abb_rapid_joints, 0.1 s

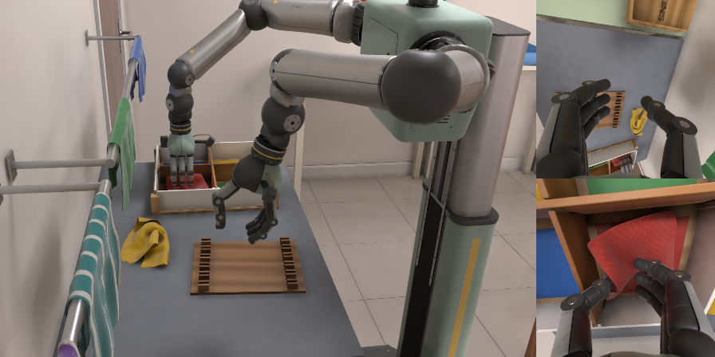R joints 93 41 -125 80 -57 7 40, 576 -339 55, 1 1 -100, 0 100 1, 25, tips 0 -22 144, 23 20 146, 0 20 146, -23 20 146. L joints 114 59 -114 133 -74 -12 -18, 475 263 244, 34 0 -94, 94 0 34, 44, tips 0 32 145, 23 -30 147, 0 -30 147, -23 -30 147. Torso joints 802. Base. Camera 571 1188 800, -15 -89 -44, -99 15 3
T_ROB_R: MoveAbsJ [92.7,41.3,-125.1,79.6,-56.7,7.4,40.0], vmax, fine, tool0;
T_ROB_R: g_MoveTo 24.7;
T_ROB_R: Set_thumb [0.0,-22.1,144.4];
T_ROB_R: Set_index [23.0,19.8,146.4];
T_ROB_R: Set_middle [0.0,20.3,146.3];
T_ROB_R: Set_ring [-23.0,20.3,146.2];
T_ROB_L: MoveAbsJ [114.2,58.8,-114.1,133.3,-73.6,-12.3,-17.8], vmax, fine, tool0;
T_ROB_L: g_MoveTo 44.2;
T_ROB_L: Set_thumb [0.0,31.6,144.9];
T_ROB_L: Set_index [23.0,-29.8,146.7];
T_ROB_L: Set_middle [0.0,-30.3,146.6];
T_ROB_L: Set_ring [-23.0,-30.2,146.7];
Set_torso [802.1];
Set_base [0.0,0.0,0.0];

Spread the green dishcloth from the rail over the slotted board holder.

T_ROB_R: MoveAbsJ [93.7,41.7,-124.8,80.4,-57.7,7.6,40.1], vmax, fine, tool0;
T_ROB_R: g_MoveTo 24.3;
T_ROB_R: Set_thumb [0.0,-21.5,144.7];
T_ROB_R: Set_index [23.0,20.2,146.5];
T_ROB_R: Set_middle [0.0,20.5,146.4];
T_ROB_R: Set_ring [-23.0,20.5,146.1];
T_ROB_L: g_MoveTo 43.9;
T_ROB_L: Set_thumb [0.0,31.8,144.8];
T_ROB_L: Set_index [23.0,-29.9,146.6];
T_ROB_L: Set_middle [0.0,-30.4,146.5];
T_ROB_L: Set_ring [-23.0,-30.3,146.7];
